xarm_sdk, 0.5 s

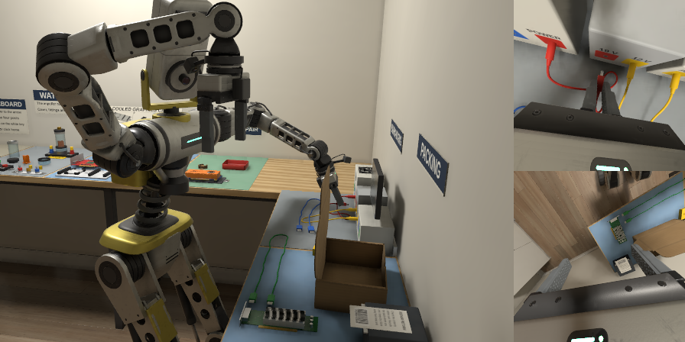R 369 -284 428, 0 0 -100, 0 100 0, 110. L 384 527 53, 42 13 -90, 28 -96 0, 10. Base. Camera 777 -997 596, -42 87 -27, 90 43 1
right.set_servo_cartesian([369.4, -284.0, 428.3, 180.0, 0.0, 179.9])
right.set_gripper_position(850)
left.set_servo_cartesian([384.4, 526.8, 53.3, -179.9, -26.1, 16.3])
left.set_gripper_position(81)
base.move(0.0, 0.0, 0.0)

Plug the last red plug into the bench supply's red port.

left.set_servo_cartesian([407.9, 533.4, 55.1, -179.9, -26.1, 15.3])
left.set_gripper_position(0)
